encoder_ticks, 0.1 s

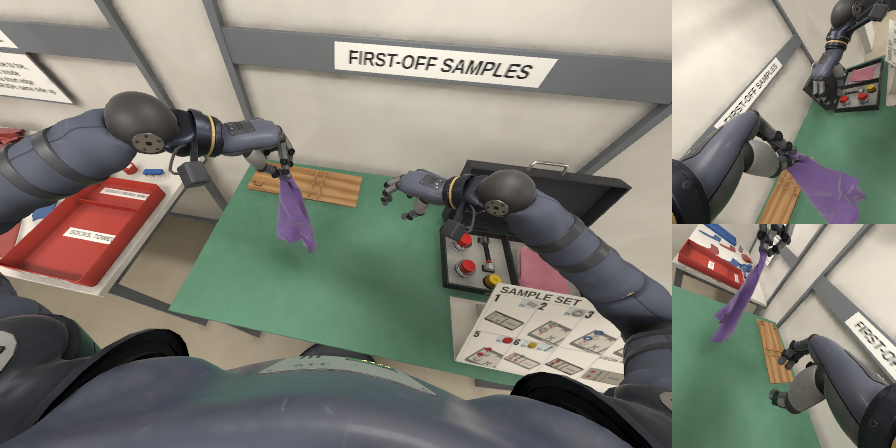R joints 34 51 -41 128 60 -57 6, 460 -104 1202, 16 20 -97, 59 76 26, 39, tips 15 20 124, 24 74 125, 6 74 125, -10 40 66, -21 39 60. L joints 65 70 -58 133 80 -48 12, 448 143 1309, 20 -24 -95, -59 74 -31, 0, tips 14 -36 125, 25 -46 124, 6 -49 126, -10 -43 56, -22 -42 51. Torso joints 941. Base. Head 6 57. Camera 120 7 1639, 54 5 -84, 10 -100 0
2439,2628,1587,3502,2725,1395,2119,39,15,20,124,24,74,125,6,74,125,-10,40,66,-21,39,60,2789,2846,1394,3557,2958,1505,2180,0,14,-36,125,25,-46,124,6,-49,126,-10,-43,56,-22,-42,51,941,0,0,2048,2113,2699

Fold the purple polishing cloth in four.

2439,2628,1587,3501,2725,1395,2118,39,15,20,124,24,74,125,6,74,125,-10,40,66,-21,39,59,2789,2846,1394,3557,2958,1505,2180,0,18,-68,111,19,-35,119,5,-35,118,-10,-43,56,-22,-42,51,941,0,0,2048,2115,2699
